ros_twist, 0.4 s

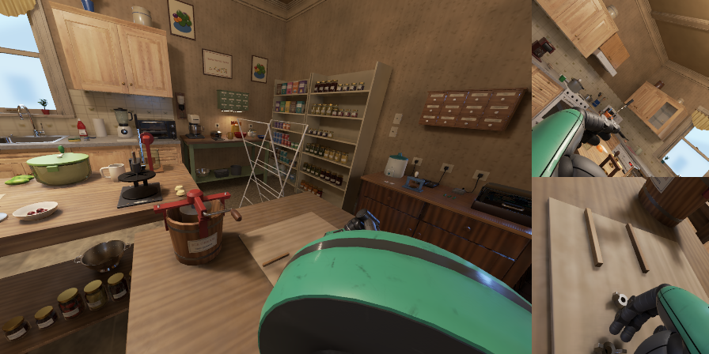R 96 -721 835, 0 0 -100, 91 41 0, 29, tips 15 25 125, 23 69 125, 6 69 125, -10 40 66, -22 39 60. L 530 255 1245, 83 -54 9, -51 -82 -25, 96, tips 15 12 123, 21 -106 124, 4 -106 125, -13 -107 122, -28 -104 102. Base. Head -60 18. Camera 75 -81 1386, 45 -82 -35, -86 -50 7

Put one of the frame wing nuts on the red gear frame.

right_twist: {linear: {x: -0.001, y: 0.001, z: -0.025}, angular: {x: 0.00, y: 0.00, z: 0.00}}
right_gripper: {position: 0.029}
right_thumb: {thumb_x: 0.000, thumb_y: 0.000, thumb_z: 0.000}
right_index: {index_x: 0.000, index_y: 0.000, index_z: 0.000}
right_middle: {middle_x: 0.000, middle_y: 0.000, middle_z: 0.000}
right_ring: {ring_x: 0.000, ring_y: 0.000, ring_z: 0.000}
right_little: {little_x: 0.000, little_y: 0.000, little_z: 0.000}
left_twist: {linear: {x: 0.000, y: 0.000, z: 0.000}, angular: {x: 0.00, y: 0.00, z: 0.00}}
left_gripper: {position: 0.096}
left_thumb: {thumb_x: 0.000, thumb_y: 0.000, thumb_z: 0.000}
left_index: {index_x: 0.000, index_y: 0.000, index_z: 0.000}
left_middle: {middle_x: 0.000, middle_y: 0.000, middle_z: 0.000}
left_ring: {ring_x: 0.000, ring_y: 0.000, ring_z: 0.000}
left_little: {little_x: 0.000, little_y: 0.000, little_z: 0.000}
cmd_vel: {linear: {x: 0.000, y: 0.000}, angular: {z: 0.000}}
head: {pan: 0.00, tilt: 0.00}
